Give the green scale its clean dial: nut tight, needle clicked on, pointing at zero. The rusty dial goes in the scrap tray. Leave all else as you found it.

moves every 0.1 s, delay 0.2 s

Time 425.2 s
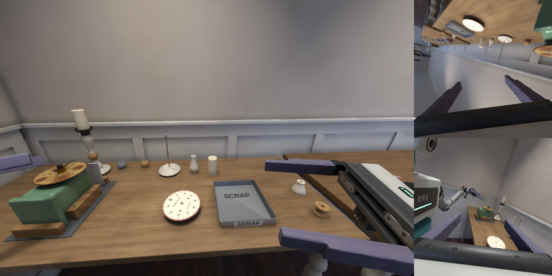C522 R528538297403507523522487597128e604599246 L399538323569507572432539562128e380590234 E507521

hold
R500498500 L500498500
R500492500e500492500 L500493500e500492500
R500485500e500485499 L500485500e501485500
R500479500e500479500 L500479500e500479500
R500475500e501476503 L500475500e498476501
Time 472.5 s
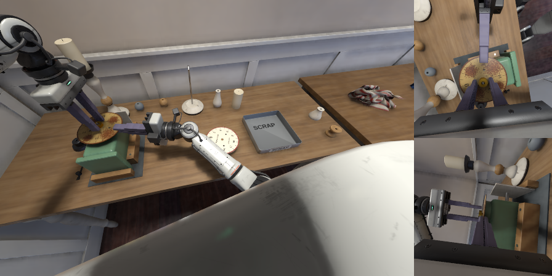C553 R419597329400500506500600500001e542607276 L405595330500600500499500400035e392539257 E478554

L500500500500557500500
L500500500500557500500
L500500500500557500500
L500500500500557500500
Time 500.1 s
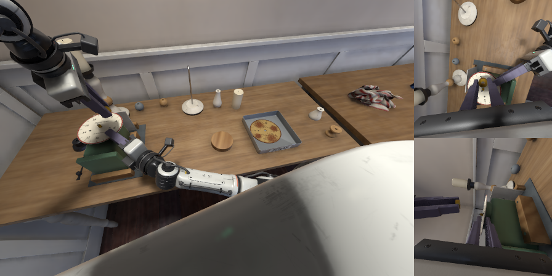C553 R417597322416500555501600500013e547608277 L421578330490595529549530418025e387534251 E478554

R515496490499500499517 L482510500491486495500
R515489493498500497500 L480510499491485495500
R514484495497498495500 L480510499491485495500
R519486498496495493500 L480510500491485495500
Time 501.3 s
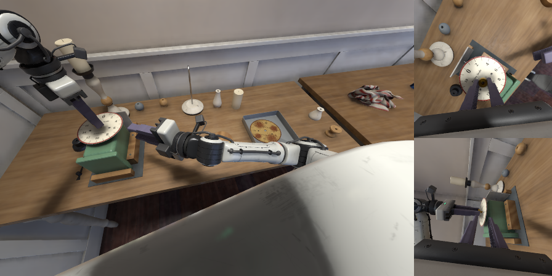C553 R443589319410521538520598493030e576593300 L405594330500600500582500442025e392538257 E478554

hold
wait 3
R499501501
hold
hold
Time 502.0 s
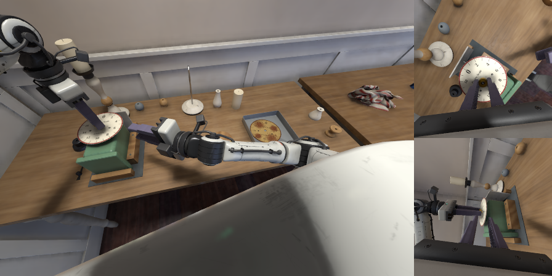C553 R443589319410521538519598492030e577593301 L405595330500600500582500442025e392539257 E478554

hold
L500502500500524500500
L500502500500548500500
L500502500500557500500
L500502500500558500500
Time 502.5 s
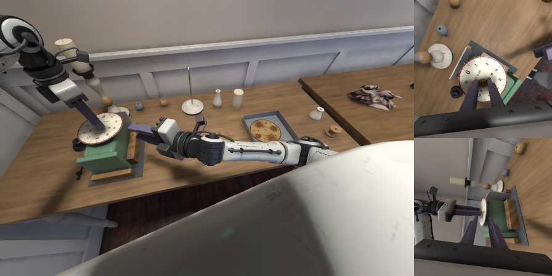C553 R443590319410521538519598492030e576593301 L405595330500600500573500432025e392539257 E478554

L500502500500558500500
L500502500500558500500
L500502500499558500500
L500502500499558500500
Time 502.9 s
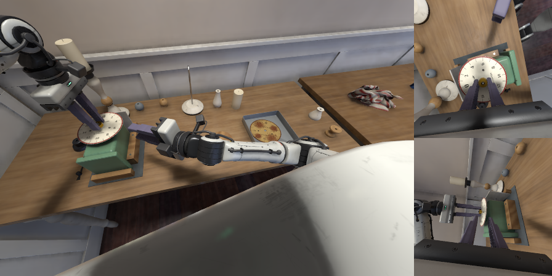C553 R443590319410521538519598492030e576593301 L405595330500600500496500400025e392539257 E478554

L500502500500558500500
L500502500500558500500
L500502500500559500500
L500502500500559500500
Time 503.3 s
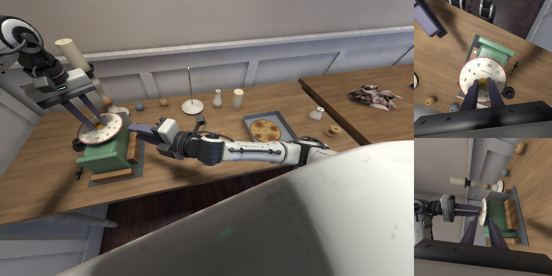C553 R443590319410521538519598492030e576593301 L405595330500600500421500439025e391538257 E478554

L500502500499558500500
L500502500500558500500
L500502500500558500500
L500502500500558500500
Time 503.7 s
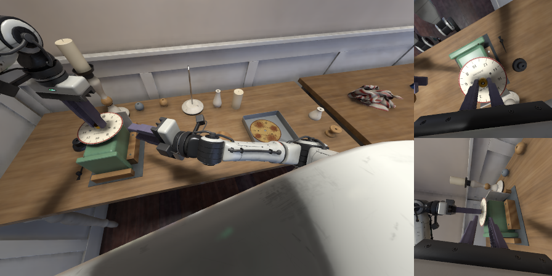C553 R443590319410521538519598492030e576593301 L405595330500600500402500521025e391537257 E478554

L500502500500558500500
L500502500500558501500
L500502500500558501500
L500502500499558500500
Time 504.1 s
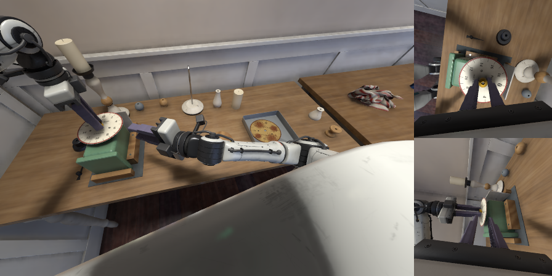C553 R443590319410521538519598492030e576593301 L405595330500600500453500588025e391537256 E478554

L500502500499558500500
L500502500500558500500
L500502500500558500500
L500502500500558500500
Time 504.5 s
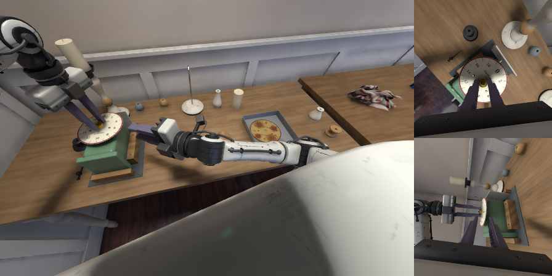C553 R443590319410521538519598492030e576593301 L405596330500600500537500593025e391536256 E478554

L500502500500558500500
L500502500500554500500
L500502500500534501500
L500502500500513501500
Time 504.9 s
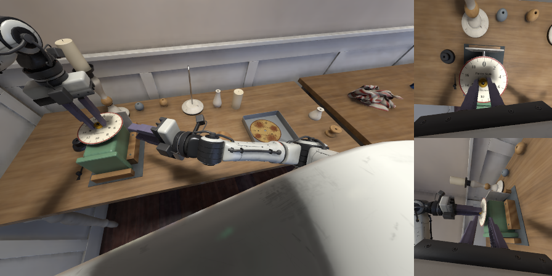C553 R443590319410521538519598492030e576593301 L405596330500600500595499531025e391536256 E478554

hold
hold
L500500500500500500500
hold
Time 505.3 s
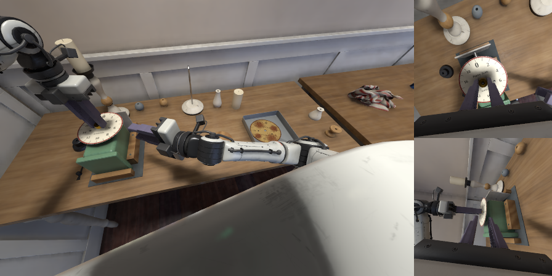C553 R443590319410521538520598492030e576593301 L405596330500600500600500501025e391536256 E478554

hold
hold
L500500500500500500510
L500500500500500500509
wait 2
L500500500500498500500
L500501500500480500500
